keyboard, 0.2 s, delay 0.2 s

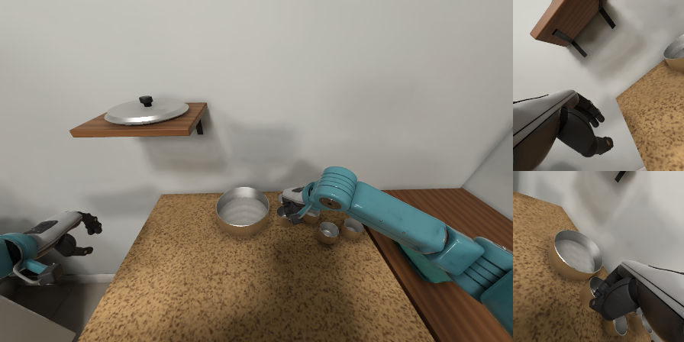R 102 428 357, 0 100 0, -37 0 93, 0, tips 15 42 122, 17 54 123, 5 56 124. L -406 393 262, -5 95 30, 17 30 -94, 31, tips 15 -24 124, 21 -70 126, 4 -70 125. Base. Head -3 35. Camera 1325, 0 58 81, 100 0 0

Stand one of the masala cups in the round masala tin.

R> a26 f1 w16 i1 q2 j1 L> x1
